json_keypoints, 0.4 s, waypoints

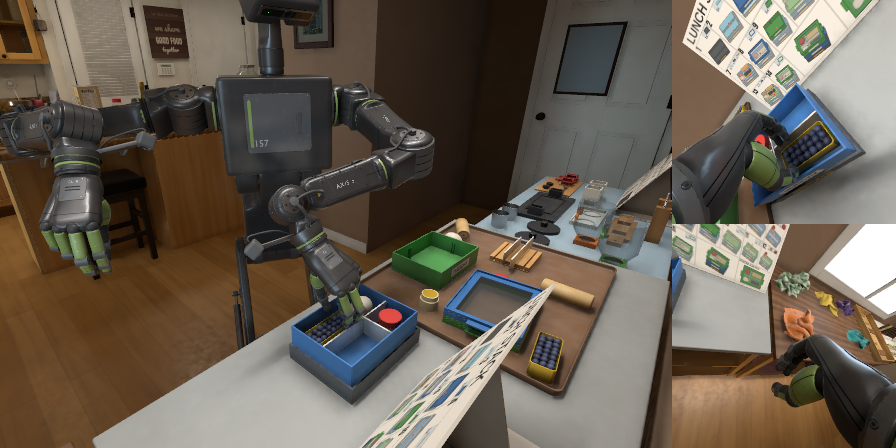R 442 -346 218, -7 0 -100, 100 1 -7, 17, tips 15 31 125, 24 63 125, 6 63 125, -10 41 66, -21 39 60. L 501 34 80, -14 16 -98, -86 -51 4, 41, tips 15 -19 124, 24 -75 125, 6 -75 125, -10 -42 56, -22 -41 51. Base. Camera 1046 -131 512, -88 26 -40, 28 96 0
{"right": {"points": [451.2, -345.9, 338.1, 424.0, -346.4, 219.7, 460.9, -346.2, 217.1], "thumb": [15.5, 31.0, 124.8], "index": [23.6, 62.9, 125.0], "middle": [5.9, 63.1, 125.4], "ring": [-10.3, 40.5, 66.4], "little": [-21.1, 38.8, 59.5]}, "left": {"points": [518.4, 14.4, 197.6, 475.2, 18.0, 81.6, 527.4, 49.0, 79.1], "thumb": [15.0, -18.8, 124.3], "index": [23.7, -74.6, 125.5], "middle": [6.3, -74.6, 125.2], "ring": [-10.2, -41.5, 56.4], "little": [-21.9, -41.4, 51.4]}, "base": [0.0, 0.0, 0.000]}

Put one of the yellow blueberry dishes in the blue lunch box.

{"right": {"points": [451.1, -345.9, 338.1, 423.9, -346.5, 219.7, 460.8, -346.3, 217.0], "middle": [5.9, 63.4, 124.8], "ring": [-10.3, 40.5, 65.9], "little": [-21.1, 38.9, 59.1]}, "left": {"points": [518.2, 14.4, 201.3, 473.3, 17.0, 85.5, 528.9, 50.0, 82.7], "thumb": [15.3, -14.8, 124.2], "index": [23.6, -74.7, 125.4], "middle": [6.3, -74.6, 125.1], "ring": [-10.6, -42.2, 55.7], "little": [-21.2, -40.5, 52.3]}}
